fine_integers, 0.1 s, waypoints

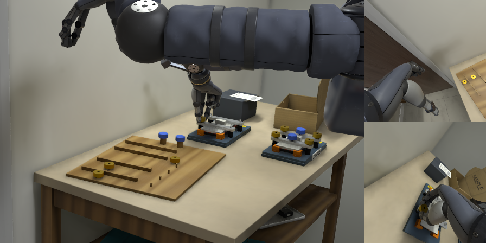R 531 -579 59, 0 0 -100, -15 -99 0, 16, tips 13 30 124, 24 58 125, 6 62 125, -10 43 56, -22 42 51. L 611 -4 357, 0 0 -100, -100 0 0, 96, tips 15 12 123, 21 -106 124, 4 -106 125, -13 -107 122, -28 -104 102. Base. Camera 72 1142 578, 28 -92 -29, -95 -30 6
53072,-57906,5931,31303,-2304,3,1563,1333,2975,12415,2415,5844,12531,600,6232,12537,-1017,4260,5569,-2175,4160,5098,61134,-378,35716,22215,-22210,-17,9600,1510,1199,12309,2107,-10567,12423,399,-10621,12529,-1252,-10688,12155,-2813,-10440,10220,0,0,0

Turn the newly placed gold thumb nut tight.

52846,-57855,5928,30808,-5992,-65,146,2408,5275,11614,2121,4728,12086,548,4876,11945,-957,4132,5648,-2131,4159,5103,61094,-343,35733,22216,-22210,-4,9600,1510,1197,12309,2107,-10567,12423,399,-10621,12529,-1252,-10688,12155,-2813,-10440,10220,0,0,7
